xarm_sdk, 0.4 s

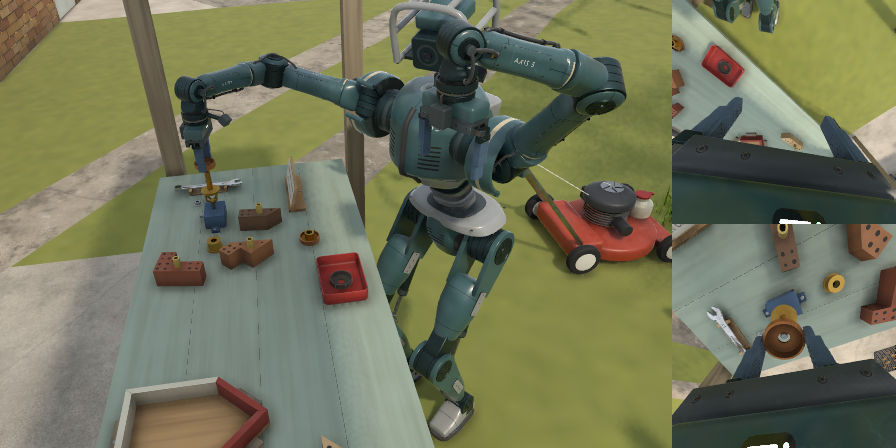R 505 -413 197, 0 0 -100, 66 75 0, 53. L 355 311 434, 0 0 -100, 0 100 0, 110. Base. Camera 1053 874 919, -50 -65 -57, -77 63 -4
right.set_servo_cartesian([505.0, -413.4, 196.6, -179.9, 0.0, 138.3])
right.set_gripper_position(409)
left.set_servo_cartesian([355.3, 310.7, 434.1, -180.0, 0.0, -180.0])
left.set_gripper_position(850)
base.move(0.0, 0.0, 0.0)

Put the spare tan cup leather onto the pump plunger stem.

right.set_servo_cartesian([505.1, -413.2, 167.0, -180.0, 0.1, 138.3])
right.set_gripper_position(395)
base.move(-0.1, 0.3, 0.0)
